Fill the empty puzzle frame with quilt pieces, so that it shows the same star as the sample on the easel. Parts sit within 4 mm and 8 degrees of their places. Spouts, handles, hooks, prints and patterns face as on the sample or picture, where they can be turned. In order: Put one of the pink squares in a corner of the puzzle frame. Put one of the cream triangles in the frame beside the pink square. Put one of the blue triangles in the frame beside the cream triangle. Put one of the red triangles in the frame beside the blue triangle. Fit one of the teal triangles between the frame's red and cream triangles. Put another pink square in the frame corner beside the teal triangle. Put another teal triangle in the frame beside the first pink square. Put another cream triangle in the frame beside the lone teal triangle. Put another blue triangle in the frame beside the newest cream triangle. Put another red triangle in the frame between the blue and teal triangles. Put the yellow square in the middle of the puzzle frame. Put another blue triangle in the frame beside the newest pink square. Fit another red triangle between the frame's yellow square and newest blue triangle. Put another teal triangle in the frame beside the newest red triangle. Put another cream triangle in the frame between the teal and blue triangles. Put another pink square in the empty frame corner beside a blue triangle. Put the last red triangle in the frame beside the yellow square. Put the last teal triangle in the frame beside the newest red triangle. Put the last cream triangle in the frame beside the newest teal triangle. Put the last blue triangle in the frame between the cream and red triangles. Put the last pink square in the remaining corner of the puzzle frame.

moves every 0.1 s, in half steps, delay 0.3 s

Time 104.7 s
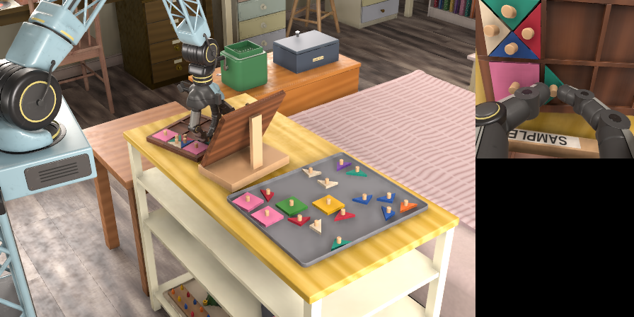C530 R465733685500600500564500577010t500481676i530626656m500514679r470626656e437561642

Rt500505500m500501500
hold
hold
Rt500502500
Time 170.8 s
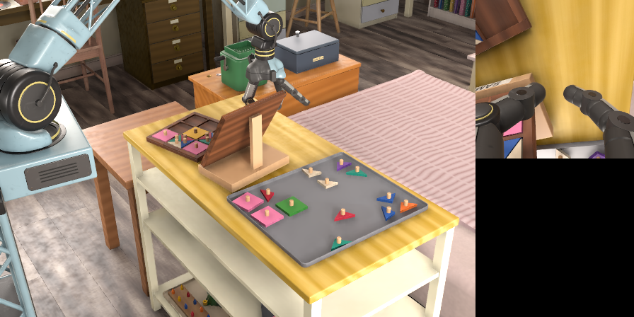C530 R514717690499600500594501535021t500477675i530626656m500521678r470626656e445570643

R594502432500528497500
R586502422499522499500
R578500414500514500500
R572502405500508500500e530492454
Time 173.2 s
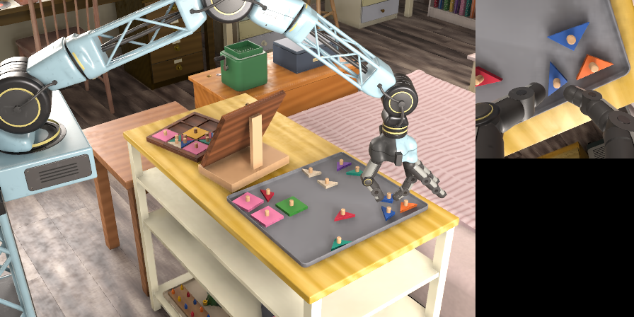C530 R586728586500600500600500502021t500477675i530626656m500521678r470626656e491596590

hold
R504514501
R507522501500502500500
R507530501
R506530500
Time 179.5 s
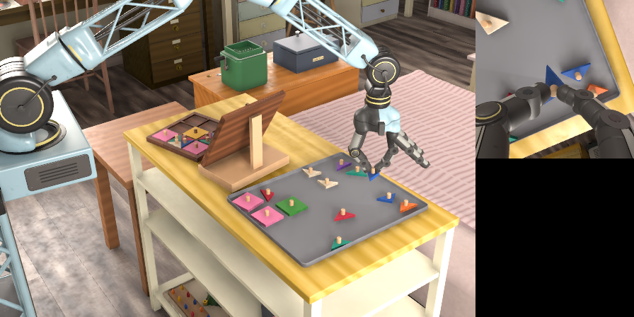C530 R578716607500600500600500501006t500483677i530626656m500512678r470626656e483584601

R454508608
R452512607
R452514607e457484559
R450514607
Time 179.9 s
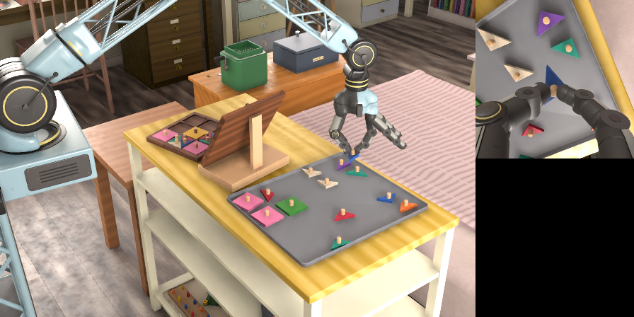C530 R568715630500600500600500501006t500483677i530626656m500512678r470626656e476581613

R445514606
R444514604
R439512600501496501500
R435510596501492501500
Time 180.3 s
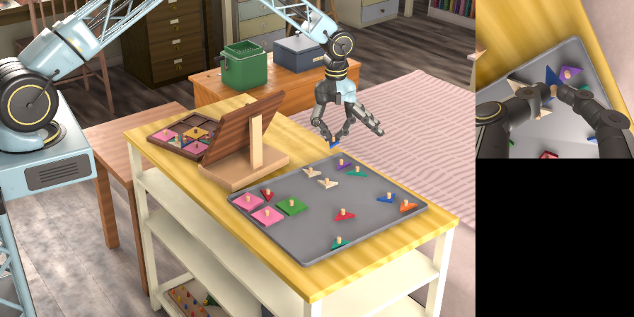C530 R557717652500600500600500501006t500483677i530626656m500512678r470626656e469581626

R428506589500486500500
R419504583500480500500
R409504574500474500500
R403500562500470500500
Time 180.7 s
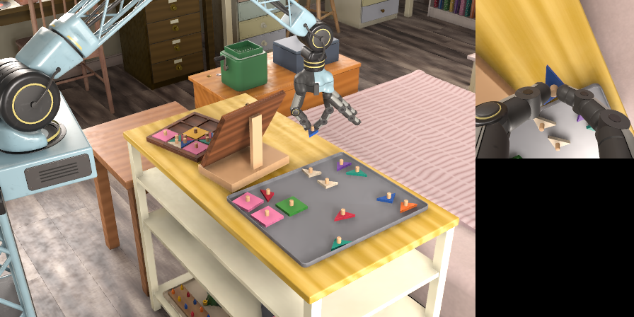C530 R544718672500600500600500503006t500483677i530626656m500512678r470626656e461581636

R396496553500468500500
R392496546500468503500
R390498539500468503500
R392500534500466500500e435450510
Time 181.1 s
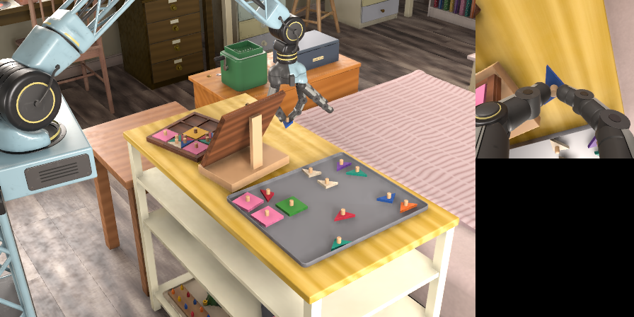C530 R525718687500600500598500521006t500483677i530626656m500512678r470626656e451575643

R387502530500466500500
R387504527499466501500
R389508526499468501500
R387512525500468503500
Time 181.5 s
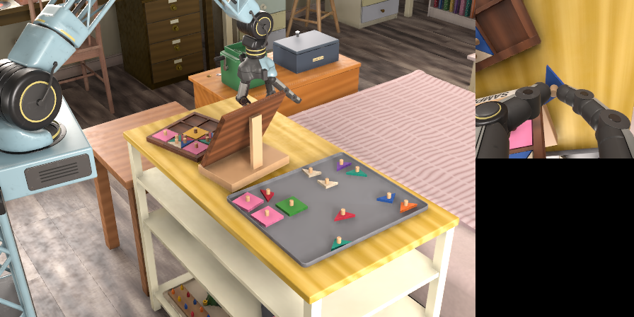C530 R502717696500600500590500543006t500483677i530626656m500512678r470626656e440567645

R386514523500470503500
R389516520499472501500
R389520520500476500500
R389522520500480500500
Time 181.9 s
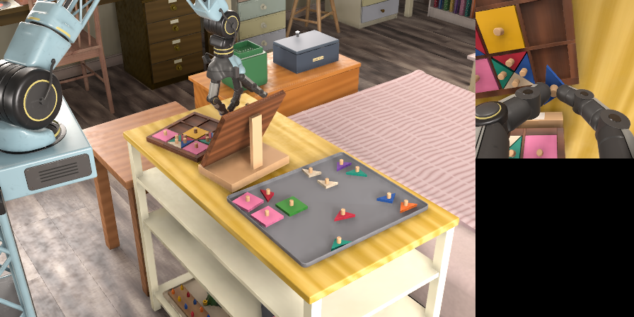C530 R478718701500600500577500564006t500483677i530626656m500512678r470626656e430561647

R401524516500486500500
R417524514499492501500
R438524512
R458522509
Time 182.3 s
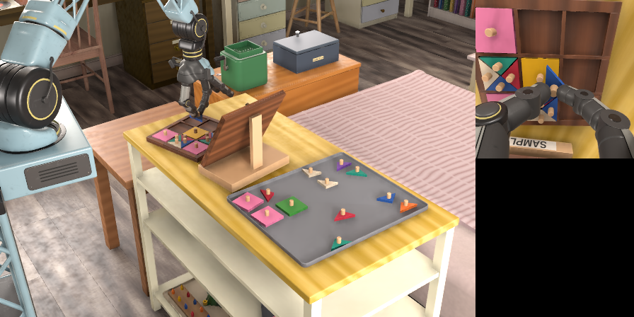C530 R454721705500600500564499576006t500483677i530626656m500512678r470626656e420558650

R477518503
R493512502
hold
hold
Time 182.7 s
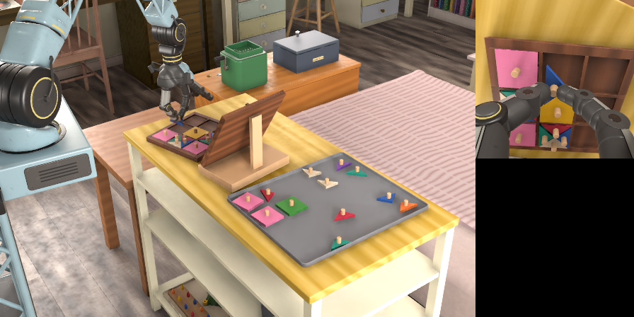C530 R440725707500600500562500579006t500483677i530626656m500512678r470626656e413559654

hold
R501512499499500501500
R501520499497498503500
R500524500496498504500
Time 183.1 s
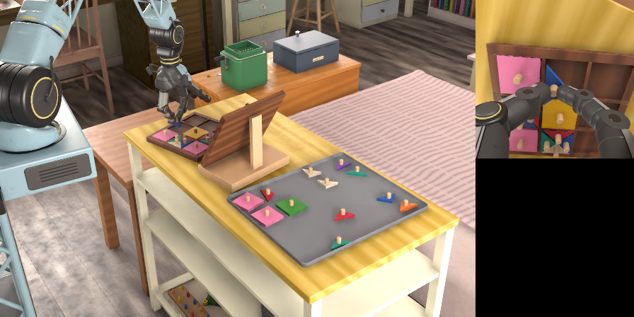C530 R439727707500600500562500579006t500483677i530626656m500512678r470626656e412559655

R501522501
R501518501
R504516501
R503514500
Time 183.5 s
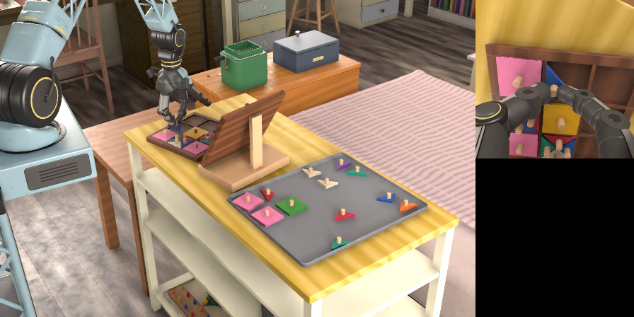C530 R438730707498600498561503579006t500483677i530626656m500512678r470626656e414562656

R501512499
R500510497501500499500
R501506496504500496500
hold
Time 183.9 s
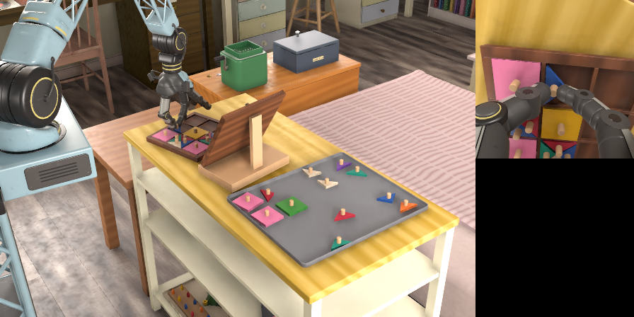C530 R439733707498600498561503579006t500483677i530626656m500512678r470626656e415564658

hold
hold
Rt500491500m500508500
Rt500488499m500507499
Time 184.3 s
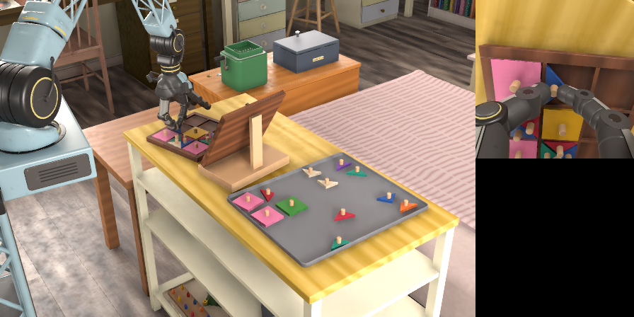C530 R439733706500600500561500579006t500483677i530626656m500512678r470626656e414563658

Rt500490498m500507499
R501504501t500493499m500507500
Rt500501500m500503500
hold
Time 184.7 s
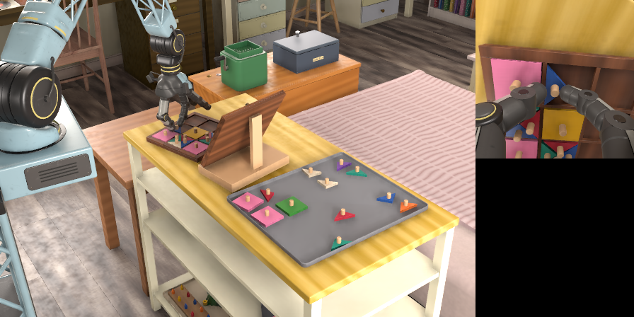C530 R439733706500600499561501579018t500476676i530626656m500517678r470626656e414564658

Rt500504500m500499500
Rt500503500
hold
hold
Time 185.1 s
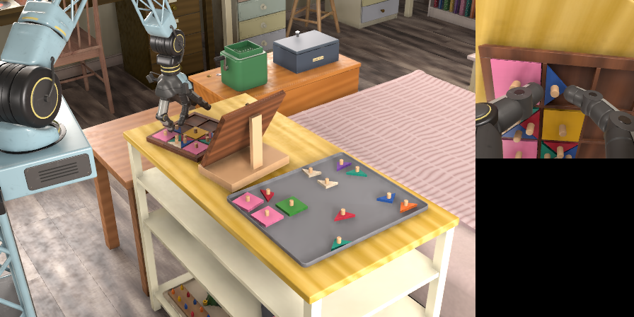C530 R439733706500600499561500579023t500475676i530626656m500521678r470626656e414564658

hold
R500500500
R500494500
R503482500
R506470500
R514464500
R527464498
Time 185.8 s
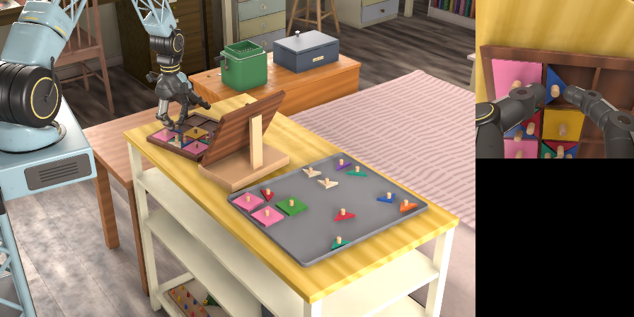C530 R438732706500600499561500579020t500477676i530626656m500521678r470626656e414563658

R555468495
R580468492
R600472491500502500500
R612476491
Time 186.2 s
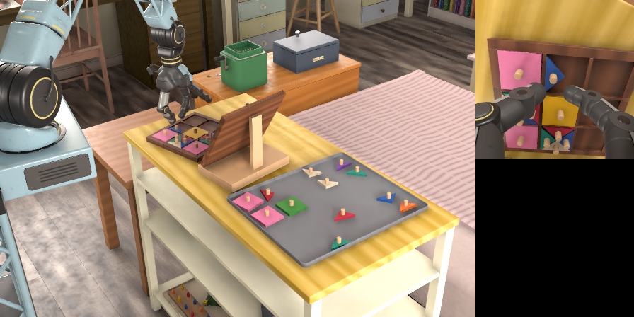C530 R441725706500600500561500579020t500477676i530626656m500521678r470626656e414558654

R616482490500502500500
R619488489500504500500
R617494491500504500500
R617498491500504500500e542516485
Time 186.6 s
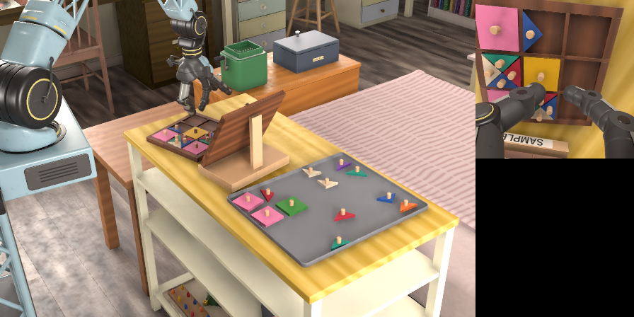C530 R460719705500600500562500579020t500477676i530626656m500521678r470626656e423558648

R619502489500504500500
R619504487501506499500
R619510484501506499500
R616512481501506499500
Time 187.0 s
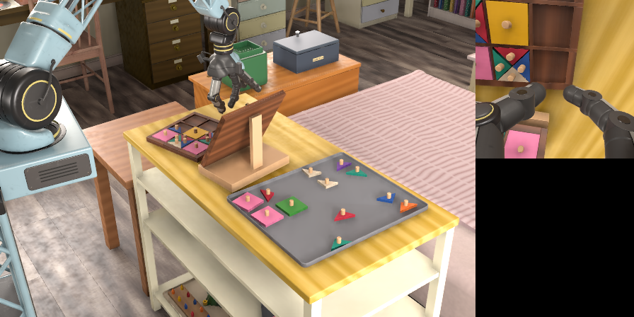C530 R484716702499600500564501577020t500477676i530626656m500521678r470626656e435562645

R614514474500506500500
R613512467500506500500
R608510454501506499500
R602510443501506499500
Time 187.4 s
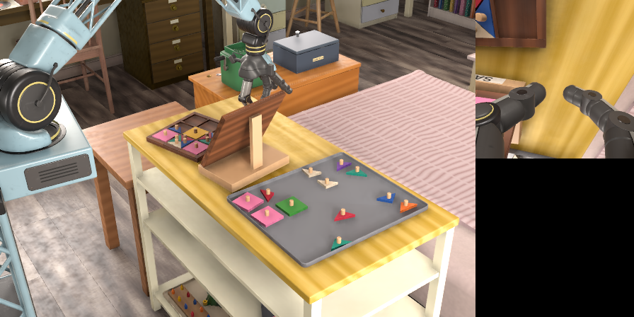C530 R508717699499600500567500575020t500477676i530626656m500521678r470626656e447571643

R592508428
R582506418499506499500
R571504407499506499500
R559504401500506500500
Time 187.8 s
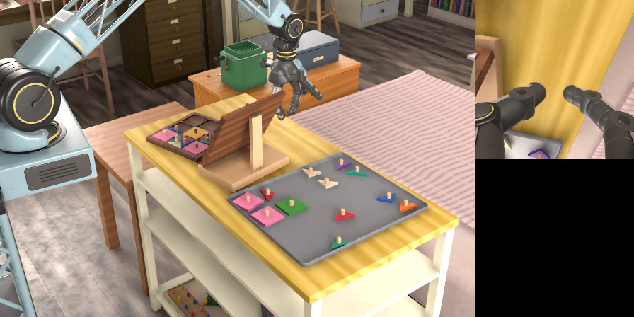C530 R530719690499600500570500572020t500477676i530626656m500521678r470626656e459579637

R549504394501506499500
R542502390501506499500
R532502389500506500500
R528504388e508466446
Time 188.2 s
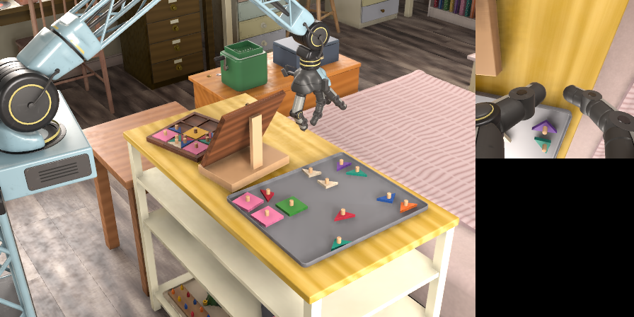C530 R545719672499600500572501569020t500477676i530626656m500521678r470626656e467580627

R522508385499506501500
R519508385
R519508385499504499500
R516510385499504499500
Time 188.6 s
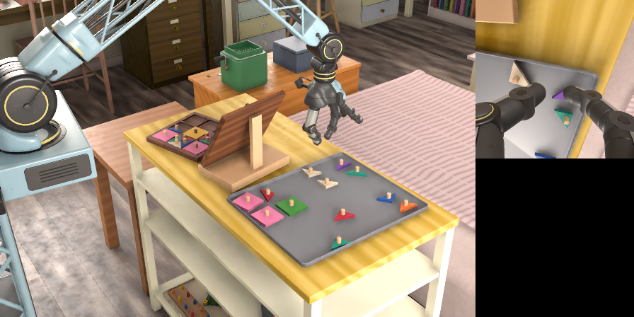C530 R552719648500600501575500566020t500477676i530626656m500521678r470626656e472576616

R512512387500504500500
R511518385499504501500
R509520384
R508522391499502501500
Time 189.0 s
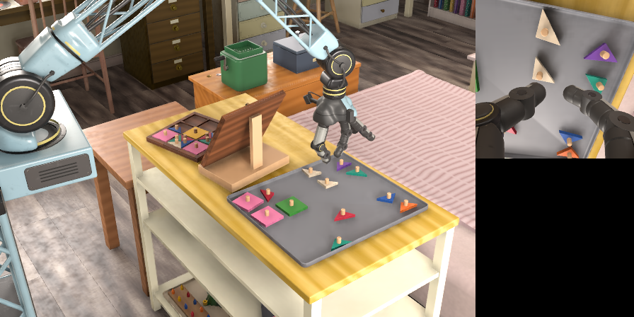C530 R555720624501600500577499564020t500477676i530626656m500521678r470626656e475573604

R505522402500502500500
R504524415
R503524436
R503522456
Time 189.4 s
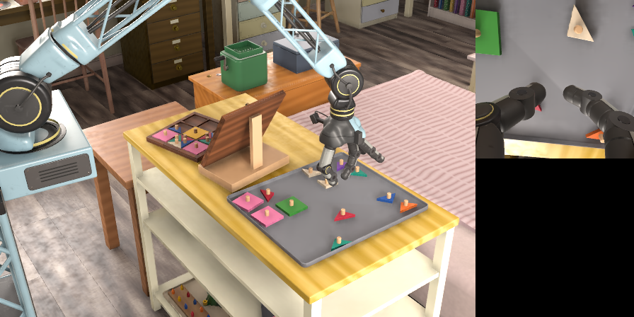C530 R557723601500600500578500562020t500477676i530626656m500521678r470626656e479572591

R502518477
R503512491
hold
hold
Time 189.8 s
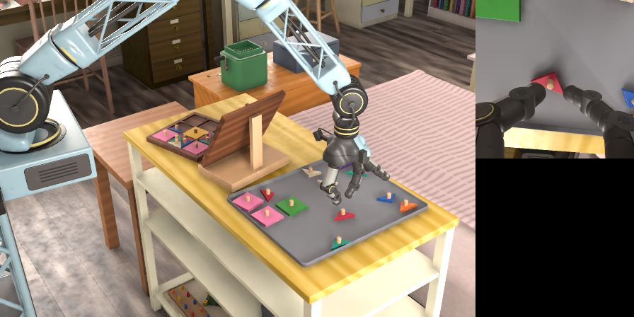C530 R557727587500600501579500562020t500477676i530626656m500521678r470626656e481574582

hold
R504512501
R504522501
R504530501
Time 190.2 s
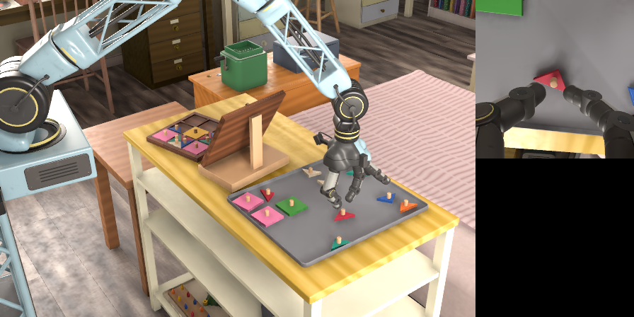C530 R557729585500600500579500562020t500477676i530626656m500521678r470626656e482574582

R503528500
R501524501
R501518501
R501512501
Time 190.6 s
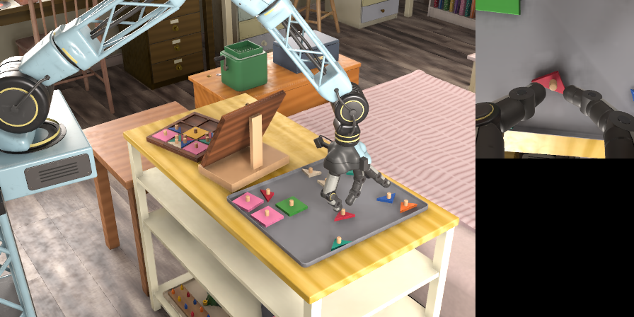C530 R558732585500600500579500562020t500477676i530626656m500521678r470626656e483577582

hold
hold
hold
Rt500506500m500493501
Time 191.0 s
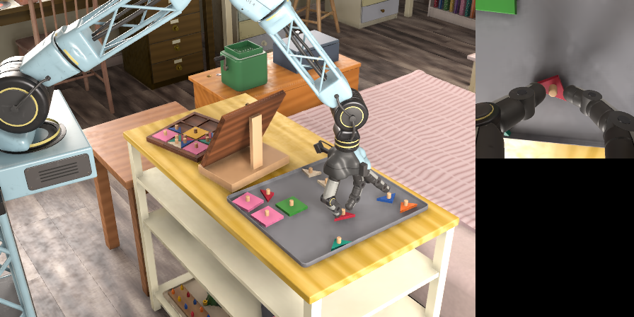C530 R557735585500600500579500562020t500477676i530626656m500521678r470626656e484579582

hold
Rm500492500
Rm500494499
Rt500502500
Rt500503500m500493499
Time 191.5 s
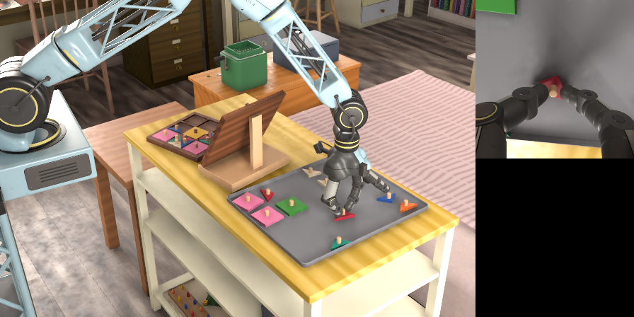C530 R557735585500600500579500562011t500481676i530626656m500515679r470626656e484579582

Rt500504500m500491498
Rt500505500m500489497
Rt500507499m500489496
Rm500488495
Rt500508497
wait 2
R501502501
R501496501
R503480500
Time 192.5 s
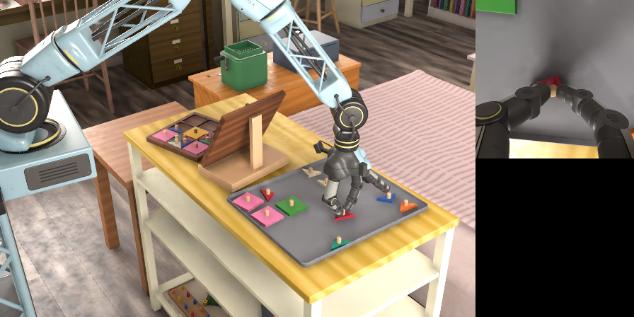C530 R557735585500600500579500562005t500483677i530626656m500512679r470626656e484579582

R503464503
R502454513
R499450530
R500448555
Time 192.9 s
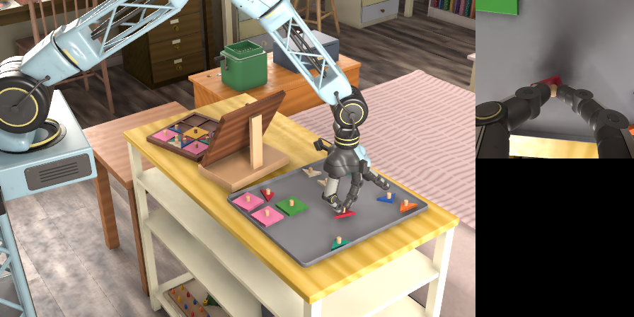C530 R558732585500600500579500562005t500483677i530626656m500512679r470626656e484577582

R497450578
R496460599
R495472609
R496486613
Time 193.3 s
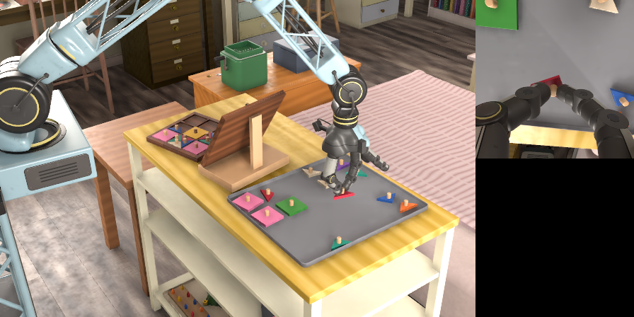C530 R557721593500600500579499562005t500483677i530626656m500512679r470626656e479570585

R495494612
R493502613e477500561
R492506615500498500500
R489510615500496500500
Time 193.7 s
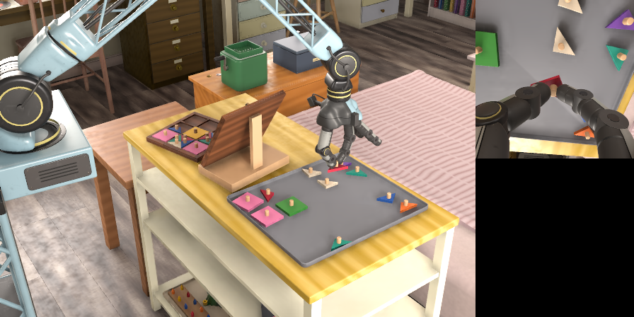C530 R555715615500600500579500562005t500483677i530626656m500512679r470626656e474568596

R489512612500494500500
R485512611500494500500
R481514612501492501500
R476514611503488500500
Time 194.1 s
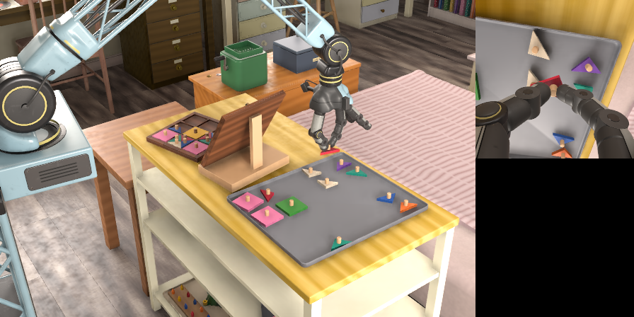C530 R553715639500600500578500563005t500483677i530626656m500512679r470626656e472572610

R474514608501486499500
R464512607500484500500
R457508605500484500500
R447504599501484499500
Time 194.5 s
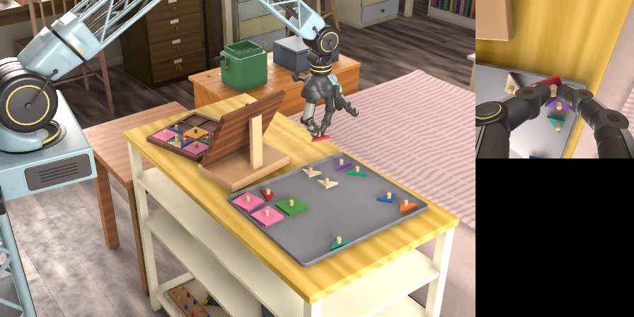C530 R548717662500600500573500568005t500483677i530626656m500512679r470626656e470577621

R437502592501484499500
R424502582500484500500
R416500572500484500500
R408496558500484500500
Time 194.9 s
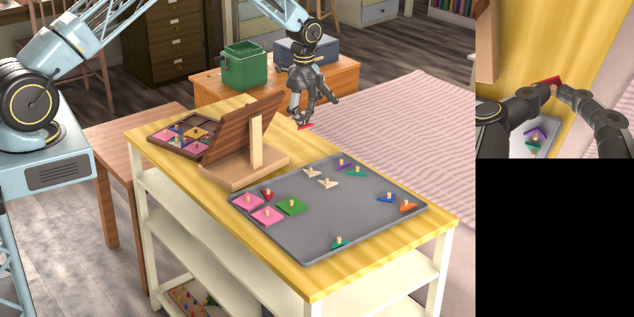C530 R538718683500600500565500576005t500483677i530626656m500512679r470626656e465580631

R402496547501484501500
R395500537500482503500e438450518
R393502530499482501500e437450517
R391502523500484500500e437450511
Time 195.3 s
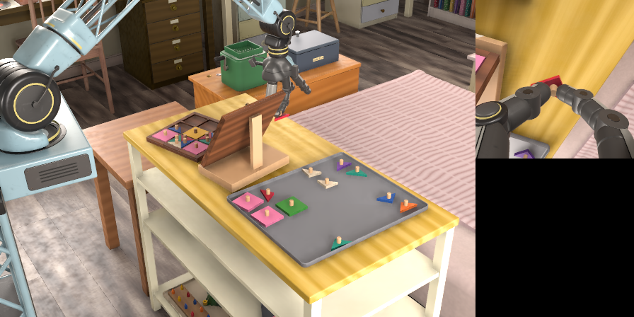C530 R519717696501600500555499583005t500483677i530626656m500512679r470626656e456575638

R391506517500486500500e441452507
R391508515499484501500e444458507
R390512516499484501500e444462509
R391516515499486501500e442466511
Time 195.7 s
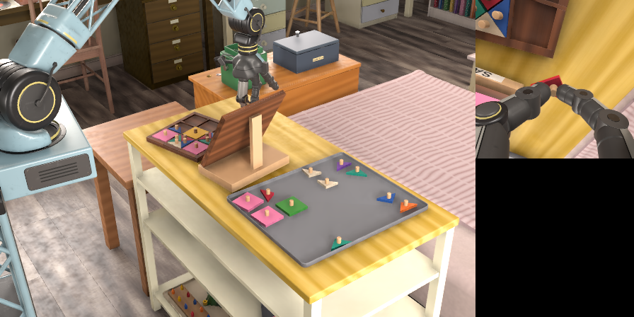C530 R497717702501600501545499589005t500483677i530626656m500512679r470626656e445568642

R391518512500490503500e442472514
R394520515500492503500e441476515
R397522515500492500500e442480517
R407524513e447484518
